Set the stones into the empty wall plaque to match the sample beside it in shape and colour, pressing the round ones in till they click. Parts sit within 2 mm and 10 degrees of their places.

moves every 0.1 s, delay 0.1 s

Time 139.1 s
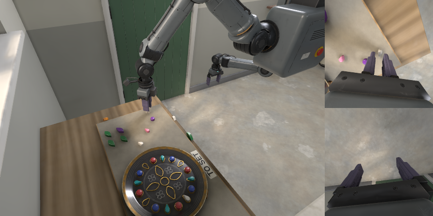C539 R603710588500600500411500454094e668643525 L477645428500600500532500595023e524514418

hold
hold
L500507500
L500514500500499500500
L500514500
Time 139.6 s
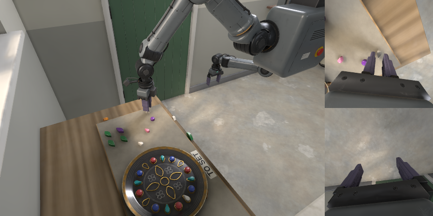C539 R604710588500600500411500454094e668643525 L477647429500600500532500595023e523515418

L500510500
hold
hold
hold
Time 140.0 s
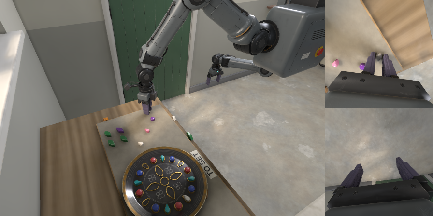C539 R604710588500600500411500454094e668643525 L477651429500600500531500595023e521519417

L500500500500500500488
hold
hold
hold
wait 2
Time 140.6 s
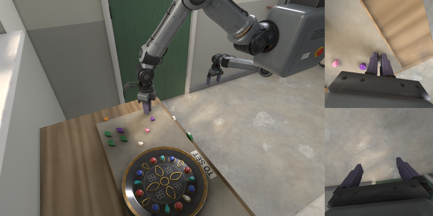C539 R604710588500600500411500454094e668643525 L477651429500600500532500595013e521519417

L500496500
L500489500
L500483495500501500500
L500480487500503500500
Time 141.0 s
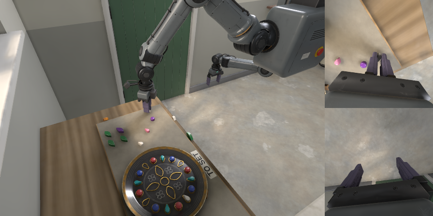C539 R604710588500600500411500454094e668643525 L477648429500600500532500595013e522517417

L501483476500505500500
L501489464500506500500
L501494456500506500500
L501497452500506500500
